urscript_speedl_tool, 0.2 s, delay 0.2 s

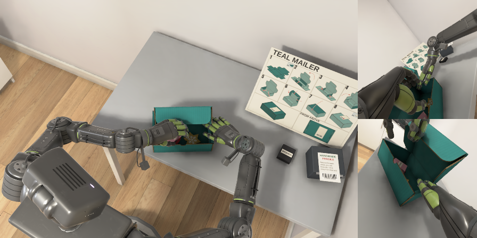R 184 1309 605, -9 99 14, -59 -17 79, 30, tips 55 104 74, 27 143 97, 8 155 100, -20 140 102, -40 123 85. L 18 1194 565, 49 85 21, -78 53 -34, 46, tips 15 -16 125, 21 -77 125, 4 -77 125, -13 -78 122, -27 -82 109. Base. Camera 2136, 1 88 48, 100 -1 0

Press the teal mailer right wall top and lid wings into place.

speedl(in_tool([-0.011, 0.008, -0.019, -0.07, -0.04, 0.03]), a=5) # right
rq_move(214) # right
set_thumb([0.000, 0.000, 0.000]) # right
set_index([0.000, 0.000, 0.000]) # right
set_middle([-0.011, 0.003, 0.001]) # right
set_ring([0.004, 0.005, -0.010]) # right
set_little([0.000, 0.000, 0.000]) # right
speedl(in_tool([0.031, 0.024, -0.011, 0.00, 0.00, 0.00]), a=5) # left
rq_move(133) # left
set_thumb([0.000, 0.000, 0.000]) # left
set_index([0.000, 0.000, 0.000]) # left
set_middle([0.000, 0.000, 0.000]) # left
set_ring([0.000, 0.000, 0.000]) # left
set_little([-0.005, 0.000, 0.001]) # left
set_base([0.000, 0.000, 0.00])
